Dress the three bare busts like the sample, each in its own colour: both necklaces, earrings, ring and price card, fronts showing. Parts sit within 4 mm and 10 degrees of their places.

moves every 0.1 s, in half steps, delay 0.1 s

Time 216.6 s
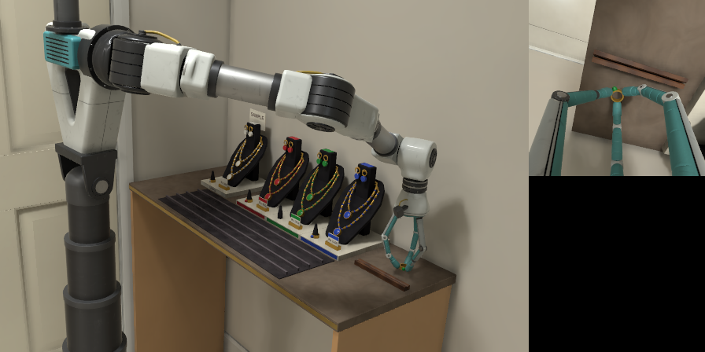C518 R596669599500600500460500592017t500485699i514508699m488508699e530556546

R489480506500504500500
R479466516500508500500
R456456537500514500500
R432456555500518500500
R409460575500522500500
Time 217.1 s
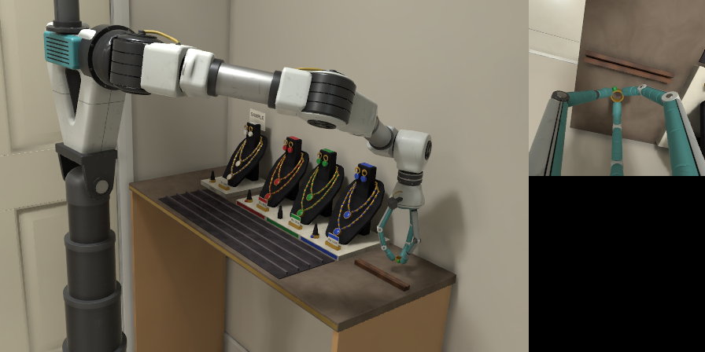C518 R591664602500600500465500594017t500485699i514508699m488508699e530553544

R397466585500524500500e504486506
R390470593500524500500e505484515
R389472595499524502500
R388474596499524502500
R389476599499524502500
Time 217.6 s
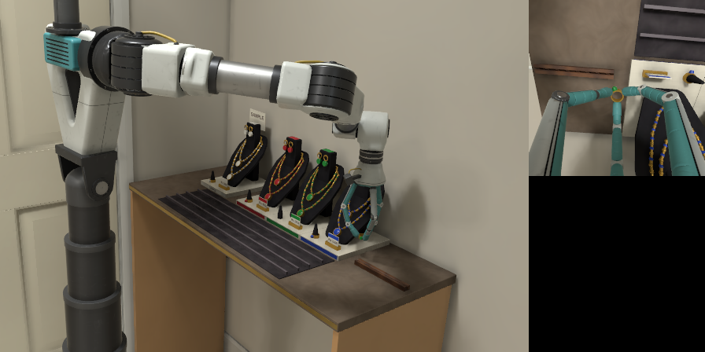C518 R569658621500600500483500598017t500485699i514508699m488508699e530550544

R391478600500524500500e508498557
R394478603500524500500e507498565
R398478604500524500500i492496497e506498573
R399480607501524503500e503502581
R400482610501522503500e501502588
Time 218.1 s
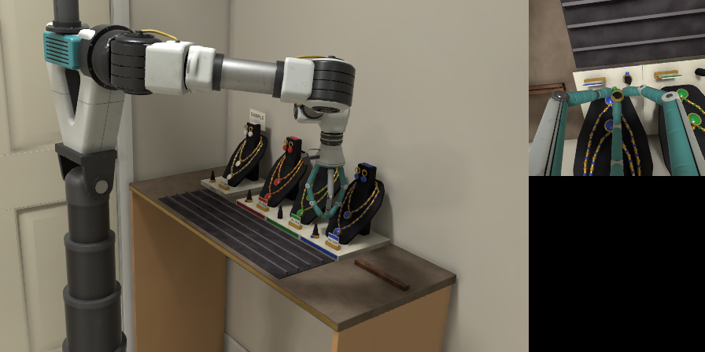C518 R547654643501600499501501600017t500485699i514508699m488508699e532549557

R402482610502522501500e497504593
R404488611500520500500e492508600
R408494611500520500500e486510604
R419510600500518500500
R432524583502516501500
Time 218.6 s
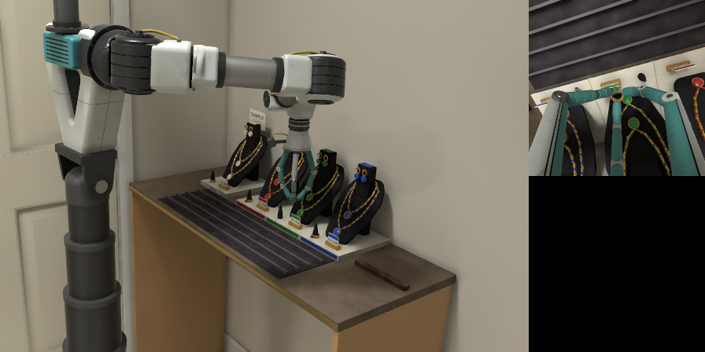C518 R526651667500600499517501599017t500486699i513508699m488508699e531550578

R456538554
R475544527502506501500
R490534509
R496518500
hold
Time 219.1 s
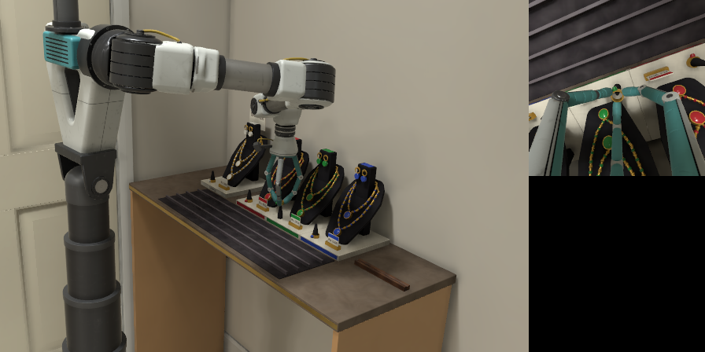C518 R519659676499600500523501597017t500486699i513509699m488508699e527555590

Rt500505499i492494497
hold
R497500501
R497510501498498499500
R497524501
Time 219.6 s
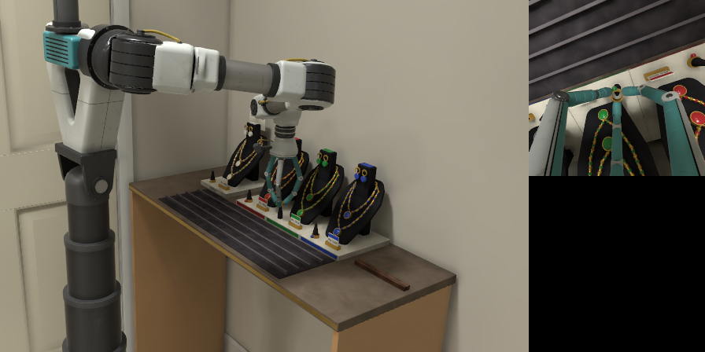C518 R519660676499600500523500597017t500485699i514508699m488507699e527556590

R498538499
R498546499e493522512
R498542499
R498532499
R498520499
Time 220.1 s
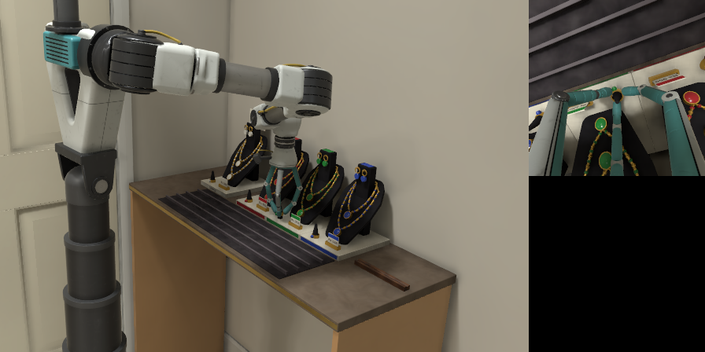C518 R519668676499600499522501598017t500485699i514508699m488507699e526559592

Rt500505499i493497498m506497499
Rt500501499i498499499m502499499
R496496500t500499500i501500500m499500500
Rt500498500i501500500m499501500
Rt500498500i502501500m499501500
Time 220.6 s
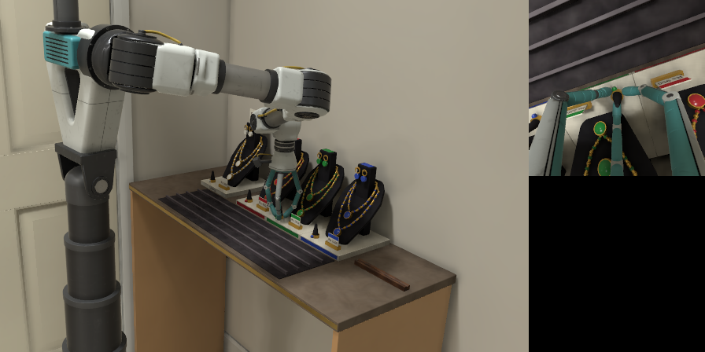C518 R519670676499600499522501598020t500484699i515508699m486508699e525561593

Rt500497500i502501500m498501500
Rt500496500i503502500m497502500
Ri502501500
Rt500498500m498501500
Rm498501500
hold
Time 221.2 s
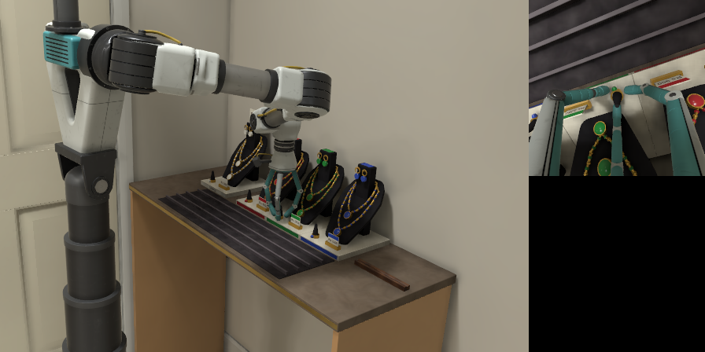C518 R519670676499600499522501598029t500479700i518510699m482511699e525561593

hold
R498474499
R498452499
R497434501501500498500i501501500
R494432498504500495500t500497500i503502500m497501500
R488430491509500486500t500493500i507504500m494503500
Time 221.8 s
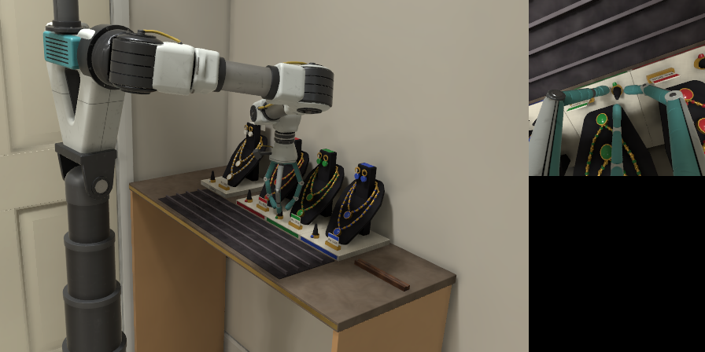C518 R519663677500600500522500598030t500479700i518511699m482511699e526558591

R477424483515500478500e517460449
R463410473523500468500e518454441
R455398466528500461500
R453400465530500460500
R459414472526500465500
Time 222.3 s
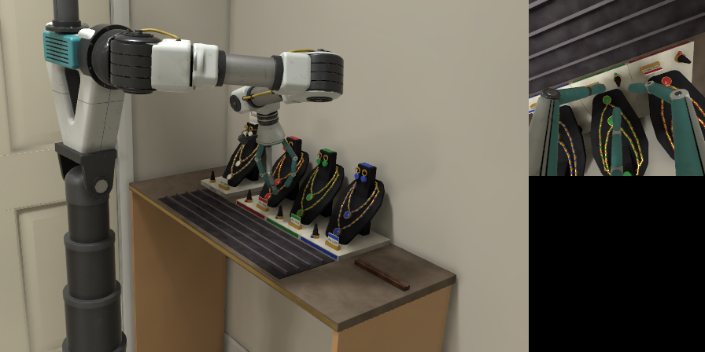C518 R515644673521597514520481596044t500472700i525514699m476514699e530549581

R474448484520500476500
R489478496513500483500
hold
R497500501
hold
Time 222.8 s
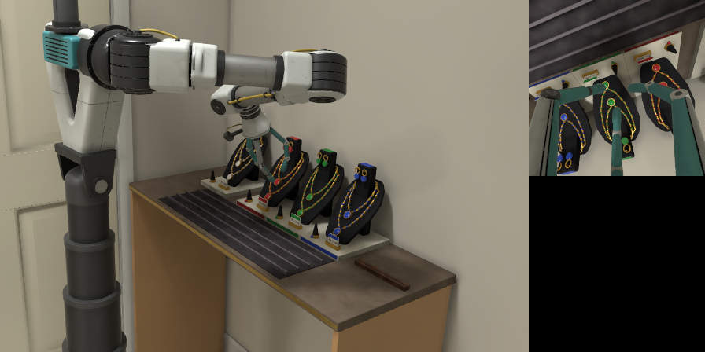C518 R512635671535590526516467593044t500472700i525514699m476514699e531548575

hold
hold
hold
hold
R498498499
R500500500
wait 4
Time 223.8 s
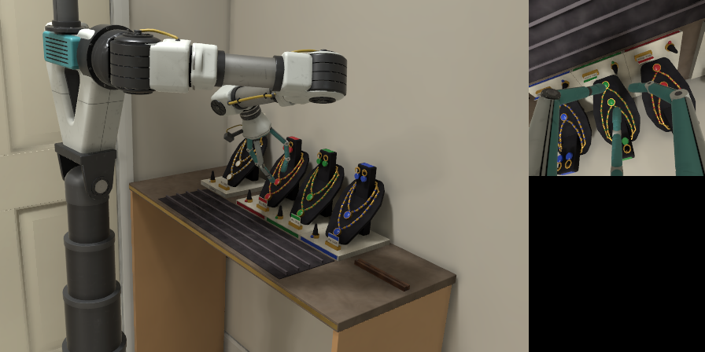C518 R512636670535590526516467593044t500472700i525514699m476514699e531548575

hold
hold
hold
hold
hold
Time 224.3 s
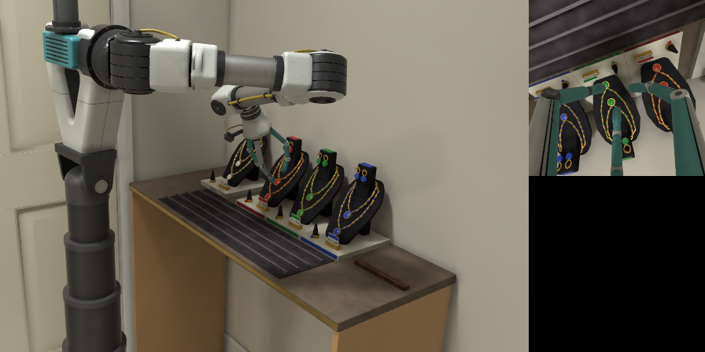C518 R512636670535590526516467593044t500472700i525514699m476514699e531548575

hold
